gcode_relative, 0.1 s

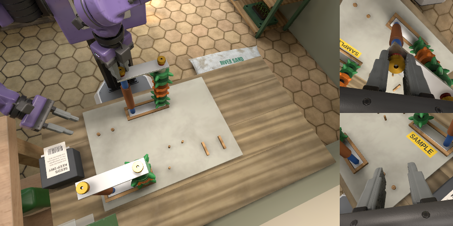R 477 -239 199, 44 63 -64, 82 -57 0, 36. L 425 -33 322, 0 0 -100, -46 89 0, 26. Base. Camera 785 -66 786, -34 22 -91, 42 91 6

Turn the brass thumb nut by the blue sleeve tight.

T2 G91 G1 X-0.4 Y-0.5 Z0.3 A0.0 B0.0 C-0.5 S39.9
